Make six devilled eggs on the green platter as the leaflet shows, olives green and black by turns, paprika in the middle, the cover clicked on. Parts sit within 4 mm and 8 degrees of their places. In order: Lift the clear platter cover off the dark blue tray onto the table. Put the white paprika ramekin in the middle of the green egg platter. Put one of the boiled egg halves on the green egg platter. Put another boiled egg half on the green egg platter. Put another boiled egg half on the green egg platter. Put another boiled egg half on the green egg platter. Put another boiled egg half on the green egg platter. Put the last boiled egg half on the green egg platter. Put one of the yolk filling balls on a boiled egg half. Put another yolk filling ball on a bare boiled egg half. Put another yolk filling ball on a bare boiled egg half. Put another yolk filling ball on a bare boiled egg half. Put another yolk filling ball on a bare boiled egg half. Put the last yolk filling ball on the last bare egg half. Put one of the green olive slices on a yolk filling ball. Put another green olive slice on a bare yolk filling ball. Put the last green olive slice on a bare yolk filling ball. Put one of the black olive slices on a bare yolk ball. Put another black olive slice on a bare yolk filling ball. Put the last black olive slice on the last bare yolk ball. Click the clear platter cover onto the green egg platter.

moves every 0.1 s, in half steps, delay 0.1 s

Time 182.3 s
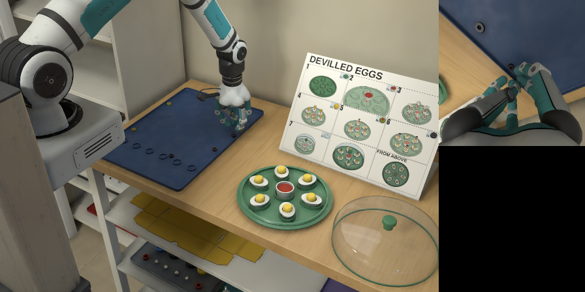C536 R504706560500600500563500578021t500518636i516497640m512514642r489515643l483498641e461564511

Rt500489507
Rt500493504i504499495m502505496
Rt500495502i502500498m501503497r498502497l498499498
R500500497m501501497r499501496
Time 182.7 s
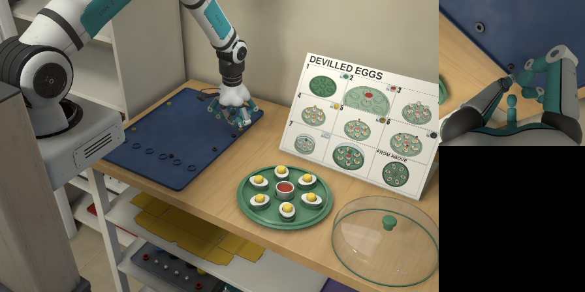C536 R504706560500600500563500578021t500505645i525492610m515520612r485520612l476493610e461564511

R500514497
R500528497
R500530497m500500499
R500520497
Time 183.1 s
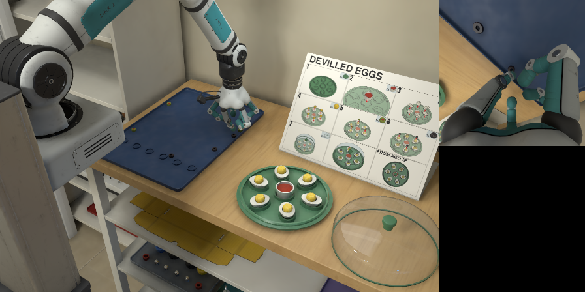C536 R504709559500600500563500578020t500500647i526492608m516522609r484522608l475492608e462567512

hold
R499502498
R490500503
R481500508
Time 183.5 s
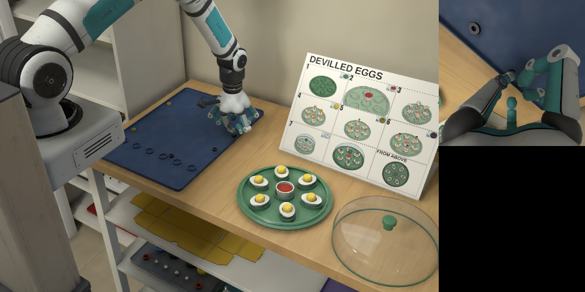C536 R504712559500600500563500578020t500501646i526492608m516522608r484522608l475492608e462569512

R479500509
R481500508t500498501
R487500503
hold
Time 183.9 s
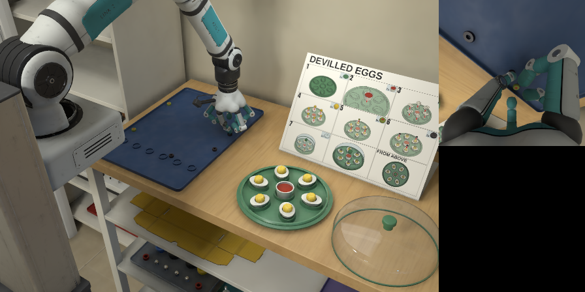C536 R500712562500600500563500578021t500501646i526492608m516522608r484522608l475492608e460568514

Rt500497502
hold
Rt500496502
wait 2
R502482499t500496502
R507464502
